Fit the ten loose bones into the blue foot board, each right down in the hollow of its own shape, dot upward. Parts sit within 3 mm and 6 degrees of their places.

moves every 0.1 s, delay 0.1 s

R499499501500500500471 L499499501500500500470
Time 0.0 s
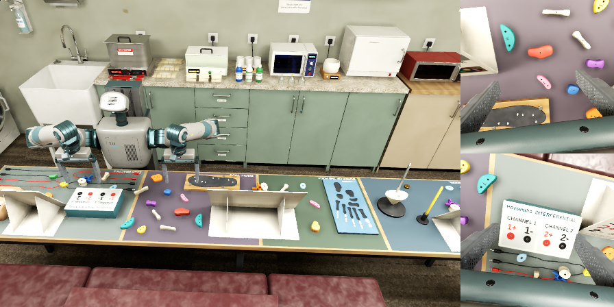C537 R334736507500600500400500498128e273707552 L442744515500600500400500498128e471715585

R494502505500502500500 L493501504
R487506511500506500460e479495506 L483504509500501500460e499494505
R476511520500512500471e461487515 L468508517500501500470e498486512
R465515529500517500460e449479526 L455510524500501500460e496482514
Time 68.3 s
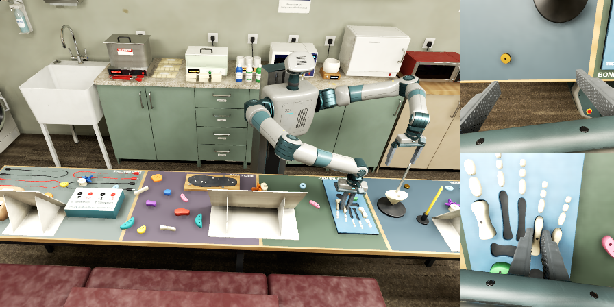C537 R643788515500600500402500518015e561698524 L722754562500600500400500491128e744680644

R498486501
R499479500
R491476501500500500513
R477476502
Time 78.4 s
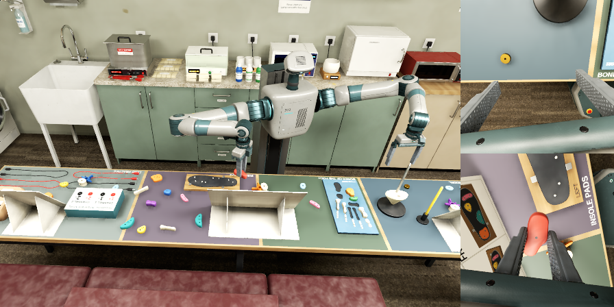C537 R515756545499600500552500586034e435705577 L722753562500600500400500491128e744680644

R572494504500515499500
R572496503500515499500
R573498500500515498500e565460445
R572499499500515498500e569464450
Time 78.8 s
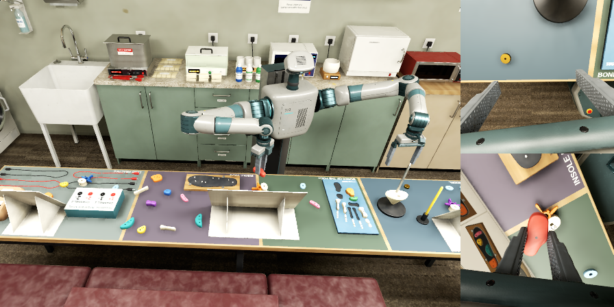C537 R543755547499600500568501573034e458684551 L722753562500600500400500491128e744680644

R572500498500515499500e573468454
R572501497500515499500e576473459
R573503497500515499500e577478463
R573504496500516498500e577483469
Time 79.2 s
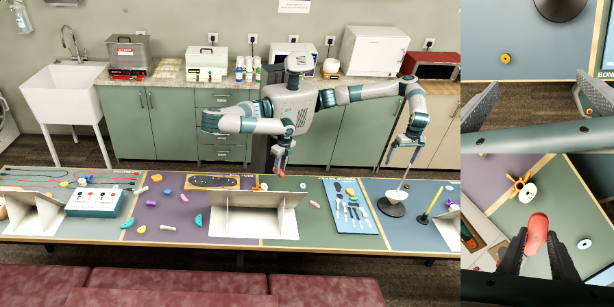C537 R567755546499600500580501560034e485674537 L722753562500600500400500491128e744680644

R572506497500516498500e577488474
R571508498500515499500e577492478
R571510500499515499500e577495482
R571512502499515499500e577500486
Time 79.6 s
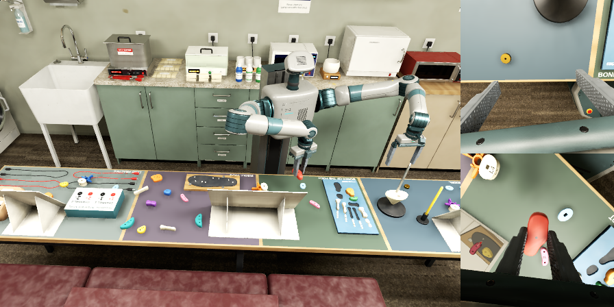C537 R592758545499600500590501544034e511670529 L722753562500600500400500491128e744680644

R571514504499516499500e575503490
R570516506500515499500e574506494
R569518508500515498500e573507499
R567520511499515498500e572510502
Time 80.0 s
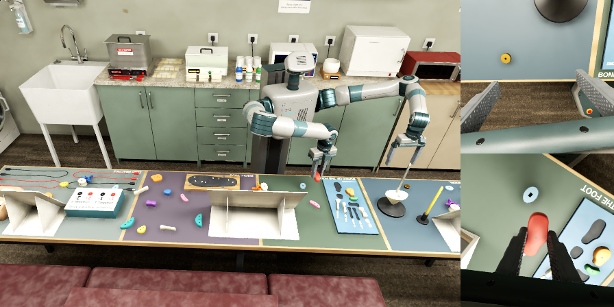C537 R613763547499600500596501529034e531670527 L722754562500600500400500491128e744680644

R565523514499516499500e571513505
R563526516499515499500e568517507
R556527516500514499500e561519509
R547526514499512498500
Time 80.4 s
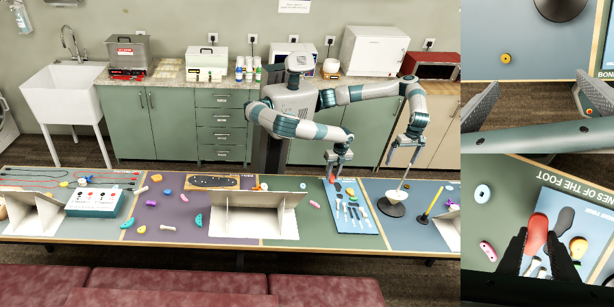C537 R635771552499600500599501511034e556674529 L722753562500600500400500491128e744680644

R533521510499509498500
R521515506499506499500
R511508503
hold
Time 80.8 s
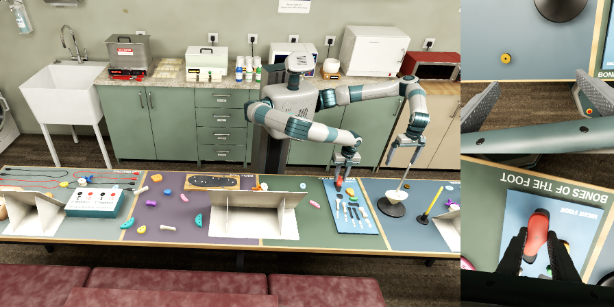C537 R646778555500600500600500501034e570679532 L722753562500600500400500491128e744680644

hold
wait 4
R498499500
R497499500
hold
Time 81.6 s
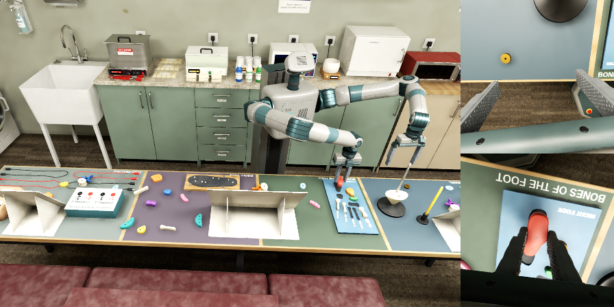C537 R647779555500600500600500500034e571679532 L722754562500600500400500491128e744680644

hold
hold
R500506500
R500513499
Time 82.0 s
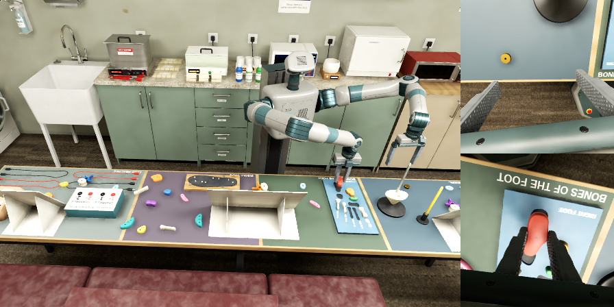C537 R647779555500600500600500500034e571680532 L722753562500600500400500491128e744680644

R500519499
R499519500
R499516501
R499511501
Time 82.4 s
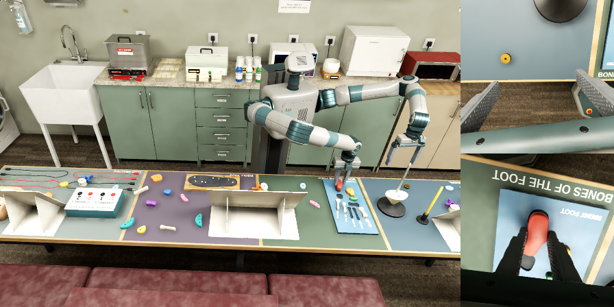C537 R647786555500600500600500500034e573684531 L722754562500600500400500491128e744680644

R499507500
R498504500
R498502501
hold
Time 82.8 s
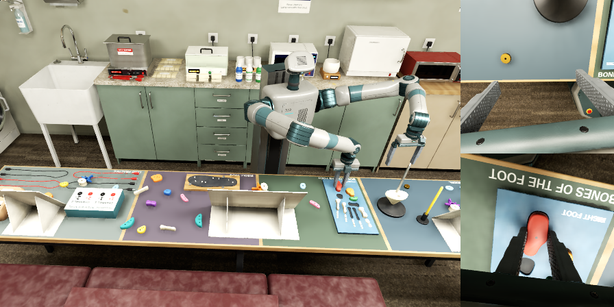C537 R647788555500600500600500501034e573685531 L722753562500600500400500491128e744680644

hold
hold
R499499500500500500514
R499499500500500500505
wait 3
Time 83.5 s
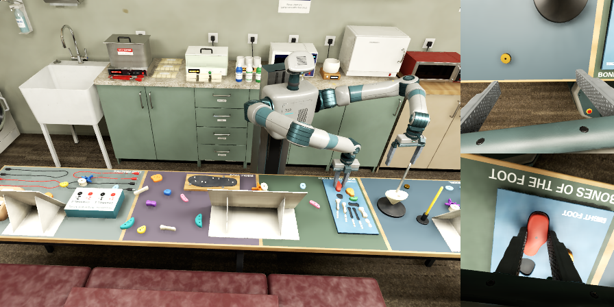C537 R647788555500600500600500500039e573685531 L722753562500600500400500491128e744680644

hold
R499497501
R499493501
R499486501
R499479501
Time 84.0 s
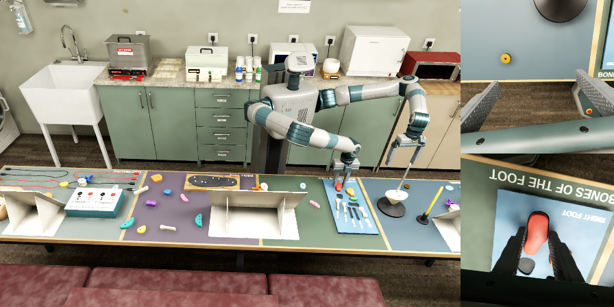C537 R647787555500600500600500500039e573685531 L722754562500600500400500491128e744680644

R491476499500499499504
R476476498500496499500
R458481496500493500503
R444485494500491500500
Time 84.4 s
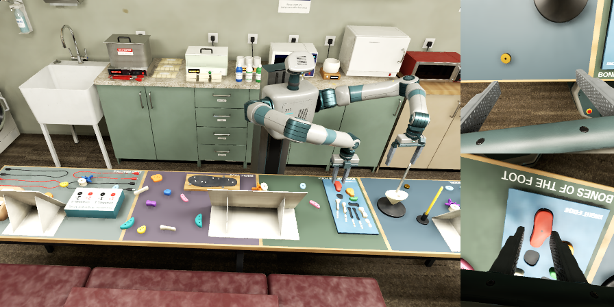C537 R640779554500600499600500504046e565679530 L722754562500600500400500491128e744680644

R436488493500490500504
R433491493501490500500e439490491
R432492494501490501500e436492493
R431494494500490501500e435495496
